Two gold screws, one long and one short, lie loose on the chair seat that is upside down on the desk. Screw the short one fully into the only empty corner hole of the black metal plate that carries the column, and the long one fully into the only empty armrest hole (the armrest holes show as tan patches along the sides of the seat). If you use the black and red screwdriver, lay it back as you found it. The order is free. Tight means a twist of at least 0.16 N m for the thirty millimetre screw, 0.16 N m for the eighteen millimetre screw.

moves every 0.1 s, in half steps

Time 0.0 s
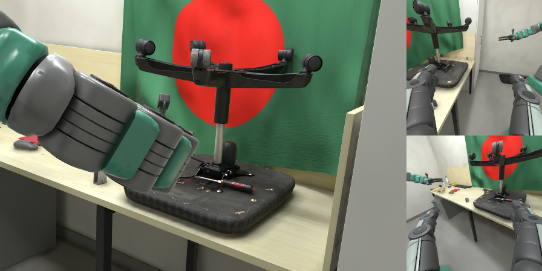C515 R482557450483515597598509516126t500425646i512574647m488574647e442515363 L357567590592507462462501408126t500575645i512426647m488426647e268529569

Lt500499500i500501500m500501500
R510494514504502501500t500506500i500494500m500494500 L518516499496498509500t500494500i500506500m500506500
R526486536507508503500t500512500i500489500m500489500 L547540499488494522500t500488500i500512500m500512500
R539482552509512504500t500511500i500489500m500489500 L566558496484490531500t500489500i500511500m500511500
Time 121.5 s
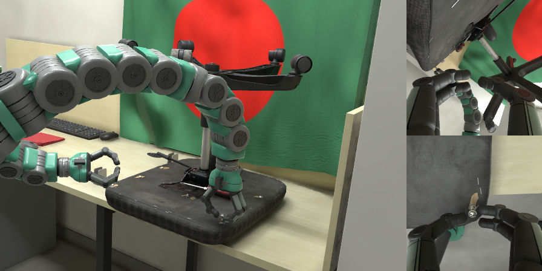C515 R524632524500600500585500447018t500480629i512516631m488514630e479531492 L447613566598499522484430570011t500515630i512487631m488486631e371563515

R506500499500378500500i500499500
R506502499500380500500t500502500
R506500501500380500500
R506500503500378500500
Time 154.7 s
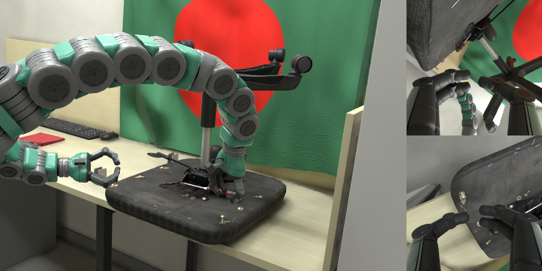C515 R525617531494596527443475578015t500483630i512516630m488515631e482524481 L447613566598499522484430570011t500515630i512487631m488486631e371563515

R505492515514576513500
R502496519514576513500
R502498521514576513500
R504496521513576515500
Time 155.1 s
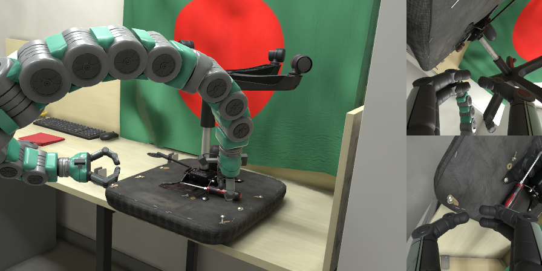C515 R527616535503593537494463593015t500483630i512516630m488515631e480522477 L447613566598499522484430570011t500515630i512487631m488486631e371563515

R504498521512570512500
R503498515509546508500
hold
hold
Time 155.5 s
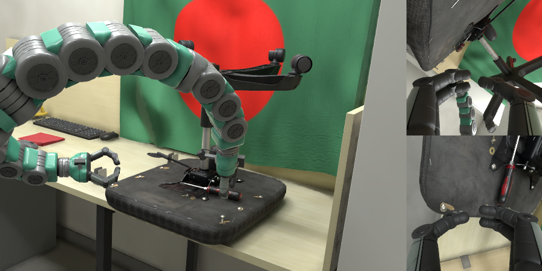C515 R527616537509591540521459589015t500483630i512516630m488515631e477520476 L447613566598499522484430570011t500515630i512487631m488486631e371563515

R500502500
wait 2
Rt500495500i500506500m500506500
Rt500489500i500511500m500511500
Rt500484501i500516501m500516500
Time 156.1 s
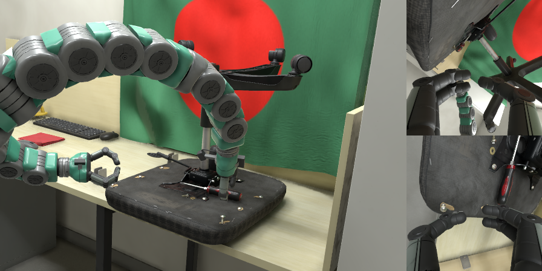C515 R527616538509591540520459589030t500476630i512523631m488523631e477521476 L447613566598499522484430570011t500515630i512487631m488486631e371563515

Rt500484506i500517508m500517508
Rt500484512i500518515m500518515
Rt500483513i500518513m500518513
Rt500483509i500513507m500513507
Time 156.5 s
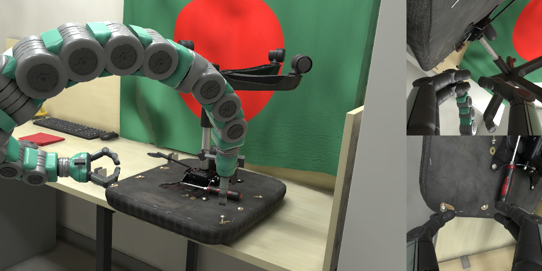C515 R527616538509591540520459589075t500454643i512546645m488546645e478521476 L447613566598499522484430570011t500515630i512487631m488486631e371563515

Rt500483504i500517502m500517502
Rt500483501i500518501m500518501
Rt500481500i500520500m500520500
Rt500485500i500515500m500515500
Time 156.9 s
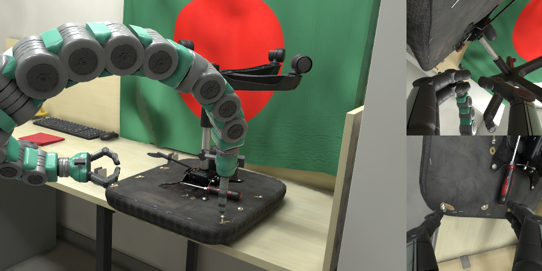C515 R527616538509591540520459589120t500431646i512568647m488568647e477521476 L447613566598499522484430570011t500515630i512487631m488486631e371563515

Rt500491500i500509500m500509500
Rt500496500
hold
hold
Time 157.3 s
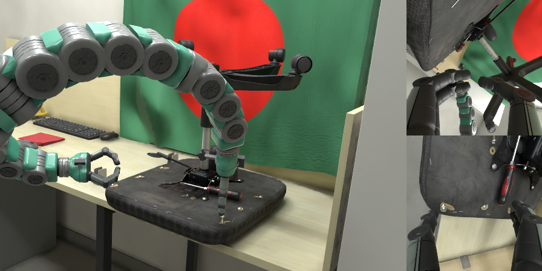C515 R527616538509591540520459589126t500425646i512574647m488574647e477521476 L447613566598499522484430570011t500515630i512487631m488486631e371563515

R498508500
R498518500498500500500
R498524500
R500524500
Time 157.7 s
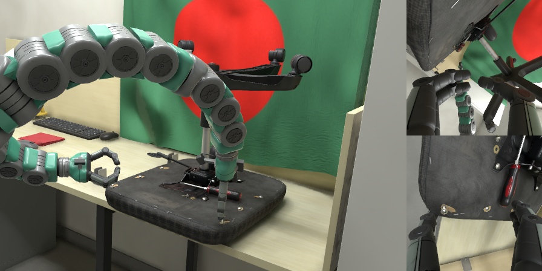C515 R527620537509592539520460589126t500425646i512574647m488574647e478522477 L447613566598499522484430570011t500515630i512487631m488486631e371563515

R495514505
R489506512
R488500518
R492500519
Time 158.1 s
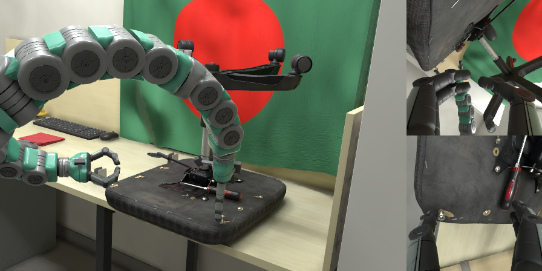C515 R525621540509592539520460589126t500425646i512574647m488574647e477523479 L447613566598499522484430570011t500515630i512487631m488486631e371563515

R499500518
R503500517
R507500516
R511498514
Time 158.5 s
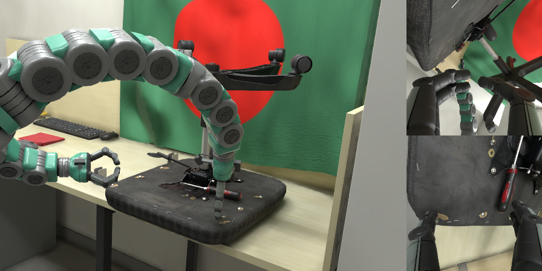C515 R525621543508592539521460589126t500423645i512574647m488574647e477524482 L447613566598499522484430570011t500515630i512487631m488486631e371563515

R514498511t500502501
R517498509
R520500504t500501500
R521500498t500499499
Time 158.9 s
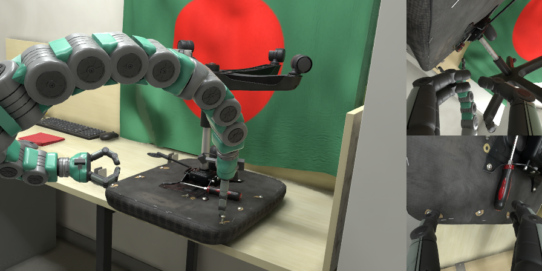C515 R528621545509592539521460589126t500428647i512574647m488574647e478526484 L447613566598499522484430570011t500515630i512487631m488486631e371563515

R518502493
R514502490t500496498
R511502488t500495498
R507500485t500494498
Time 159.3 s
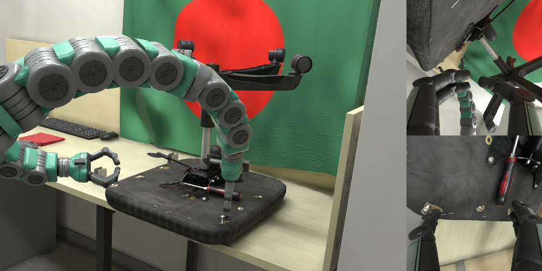C515 R531621543509592539520460589126t500429647i512574647m488574647e480527483 L447613566598499522484430570011t500515630i512487631m488486631e371563515

R503500484
R499500484500500500500t500492497
R493502484
R489500486t500494497
